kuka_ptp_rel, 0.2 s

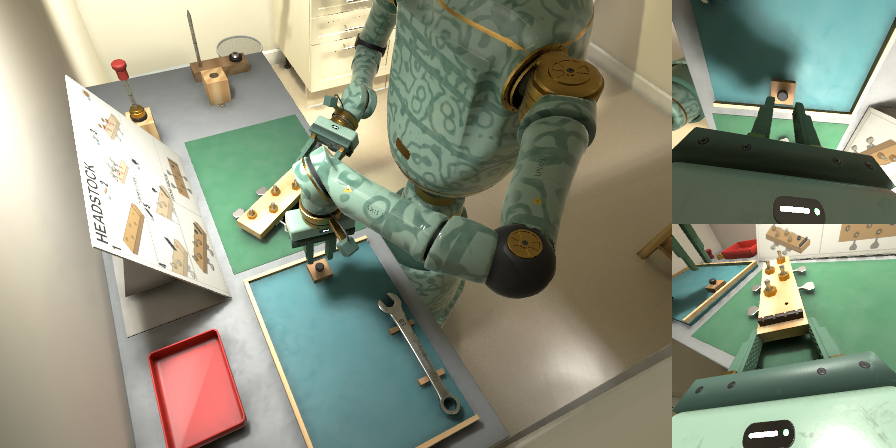R joints -6 35 -47 133 -17 -44 -124, 353 -64 25, 80 49 -34, 52 -85 0, 63. L joints 86 45 -89 108 115 -105 -1, 453 200 78, 0 0 -100, 99 -13 0, 27. Torso joints 348. Base. Camera 642 603 751, -29 -54 -79, -90 42 5

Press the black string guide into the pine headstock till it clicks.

R: GRIP(52.9)
L: PTP_REL {A1 -2.06, A2 -0.34, A3 -0.07, A4 -0.44, A5 -2.44, A6 1.47, A7 -1.25}
